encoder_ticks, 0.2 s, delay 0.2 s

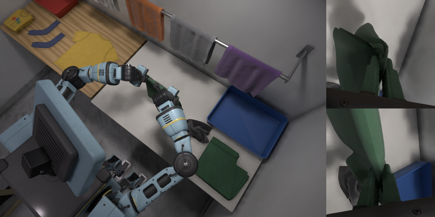R joints 105 24 -90 86 -113 77 -26, 609 -99 307, 50 1 -87, 87 2 50, 8. L joints 94 23 -74 86 56 -88 -30, 610 109 308, 49 1 -87, 87 1 49, 7. Torso joints 500. Base. Camera 264 -347 1267, 25 25 -94, 62 -78 -5
3244,2320,1019,3027,758,2922,1750,8,3117,2310,1207,3026,2682,1050,1702,7,500,0,0,2048

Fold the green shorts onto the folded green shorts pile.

3224,2315,1008,3010,758,2907,1745,6,3098,2309,1198,3013,2678,1068,1698,5,507,0,0,2048
